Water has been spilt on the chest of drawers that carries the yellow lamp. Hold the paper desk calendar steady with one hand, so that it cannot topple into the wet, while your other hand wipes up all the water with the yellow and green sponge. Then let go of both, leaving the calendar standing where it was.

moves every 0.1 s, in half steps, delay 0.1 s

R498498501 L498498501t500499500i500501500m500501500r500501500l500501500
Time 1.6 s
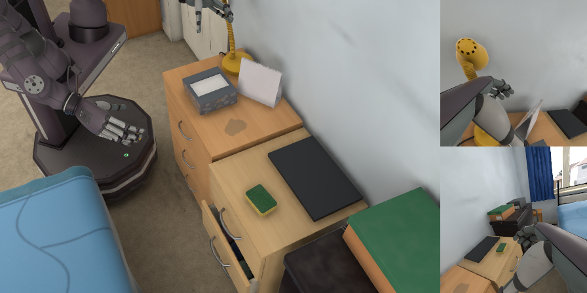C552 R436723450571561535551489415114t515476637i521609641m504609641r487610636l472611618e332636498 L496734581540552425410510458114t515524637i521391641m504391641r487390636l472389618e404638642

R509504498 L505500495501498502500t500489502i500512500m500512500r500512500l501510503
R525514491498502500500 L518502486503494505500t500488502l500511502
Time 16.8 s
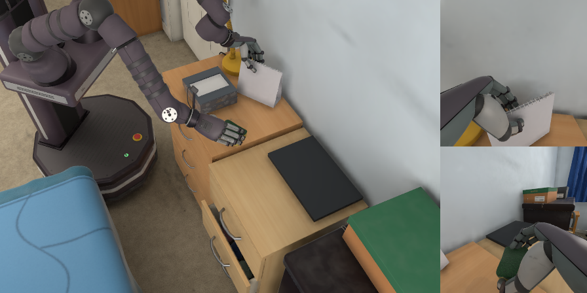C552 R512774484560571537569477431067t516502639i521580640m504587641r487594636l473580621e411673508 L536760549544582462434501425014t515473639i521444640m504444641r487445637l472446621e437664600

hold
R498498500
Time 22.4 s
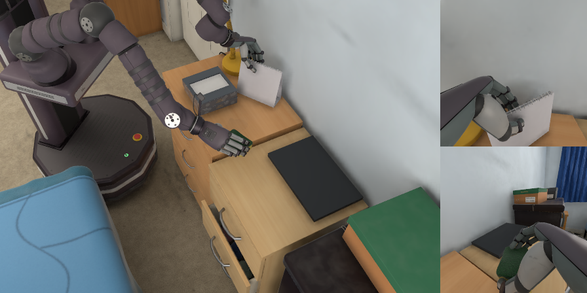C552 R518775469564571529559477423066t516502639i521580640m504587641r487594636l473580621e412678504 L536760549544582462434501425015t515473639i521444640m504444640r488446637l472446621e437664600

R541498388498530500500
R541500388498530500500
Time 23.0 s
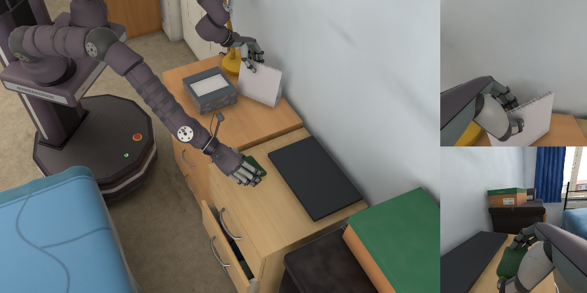C552 R530776440569572513540478411066t516502639i521580640m504587641r487594636l473580621e414694492 L536760549544582462434501425015t515473639i521444640m504444641r488446637l472446621e437664600

R529538419
R521546435499506498500
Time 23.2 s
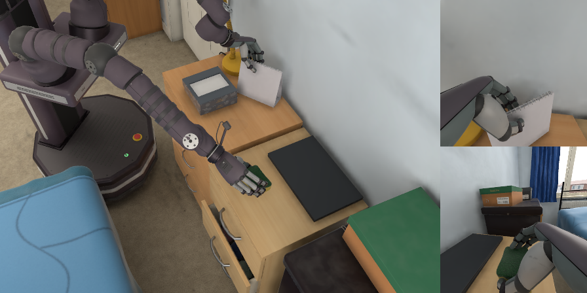C552 R533779433569572510536477410066t516502639i521580640m504587641r487594636l473580621e412704484 L536760549544582462434501425015t515473639i521444640m504444640r488446637l472446621e437664600

R511550453
R504548466
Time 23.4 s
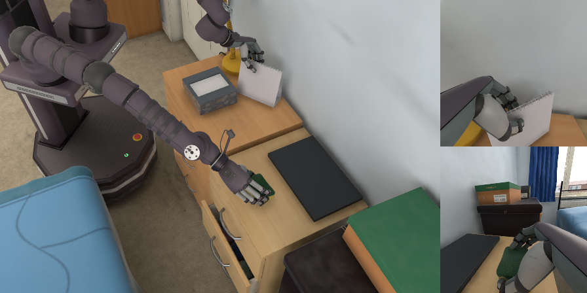C552 R535784428569572509536477409066t516502639i521580640m504587641r487594636l473580621e409715478 L536760549544582463434501425015t515473639i521444640m504444640r488446637l472446621e437664600

R500540484
R497532493
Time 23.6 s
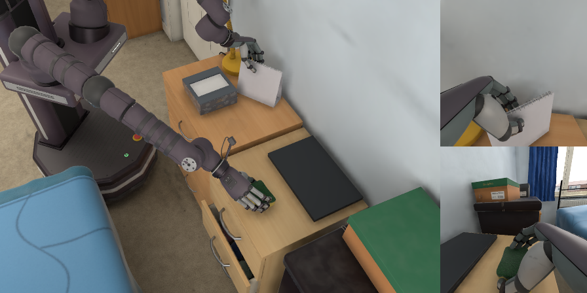C552 R535788426569571509535477409066t516502639i521580640m504587641r487594636l473580621e407724477 L536760549544582463434501425015t515473639i521444640m504444640r488446637l472446621e437664600

R496516499
hold
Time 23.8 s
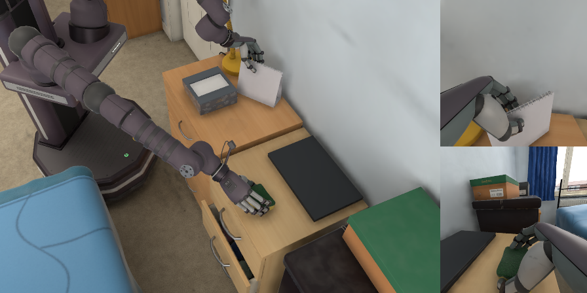C552 R535790425570571509535477409067t516502639i521580640m504587641r487594636l473580621e407728477 L536760549544582463434501425015t515473639i521444640m504444640r488446637l472446621e437664600

L500498502
hold
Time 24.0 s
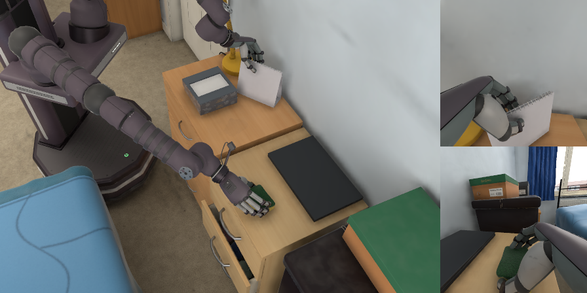C552 R535791425570571509535477409067t516502639i521580640m504587641r487594636l473580621e407728477 L536760549544582463434501425015t515473639i521444640m504444641r488446637l472446621e437664600

hold
hold
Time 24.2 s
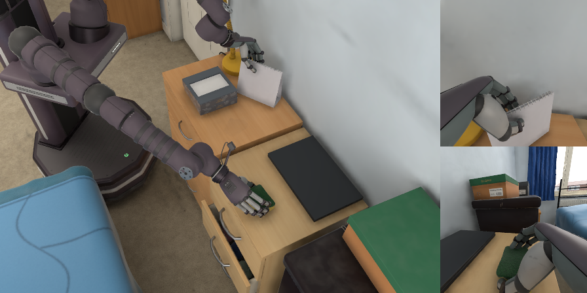C552 R535791425570571509535477409067t516502639i521580640m504587641r487594636l473580621e407728477 L536760549544582463434501425015t515473639i521444640m504444641r488446637l472446621e437664600

hold
Rm500496499l500501500 Lt500496499r500501500
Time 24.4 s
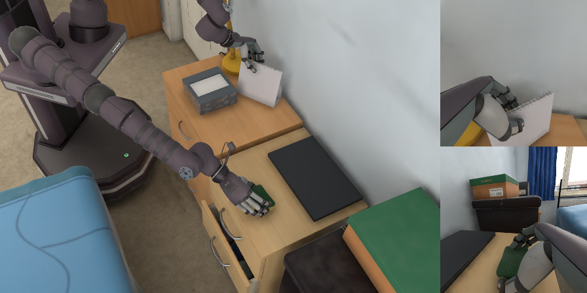C552 R535791425570571509535477409067t516502639i521580640m504587641r487594636l473580621e407728477 L536760549544582463434501425015t515473639i521444640m504444640r488446637l472446621e437664600

Rt499498502i500506501m500501500r500503500l500504501 Lt500499500i500501500m500501500r500501500
Rt499487501i500518501m500512500r500509500l500519502 Lt500501500i500499500m500499500r500499500l500499500
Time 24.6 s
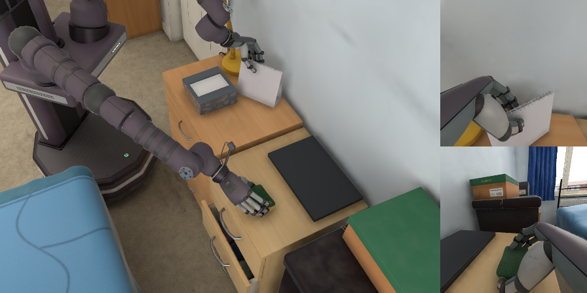C552 R535791426570571509535477409070t516500640i521581641m504588641r487595636l473582621e407728477 L536760549544582463434501425015t515474640i521443640m504444641r487446637l472446621e437664600

Rt500479499i500524500m500518500r500512500l500523500 Lt500503500i500496500m500496500r500496500l500496500
Rt500483498i500519499m500515499r500509500l500520497 Lt500505500i500494500m500494500r500495500l500494500
